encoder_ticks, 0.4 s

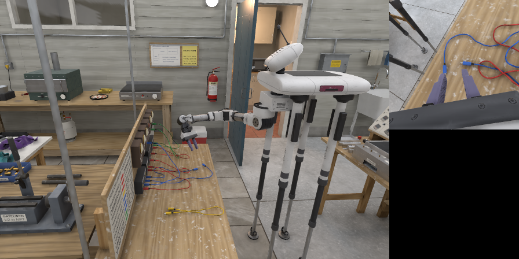R joints 71 79 -90 89 -62 101 -103, 662 -127 133, -36 53 -76, 82 57 1, 32. Torso joints 675. Base. Camera 806 1383 889, -9 -92 -37, -100 9 1
2855,2952,1028,3058,1347,3192,875,32,675,0,0,2048

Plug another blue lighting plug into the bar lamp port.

2753,3015,912,3081,1347,3210,656,32,676,0,0,2048
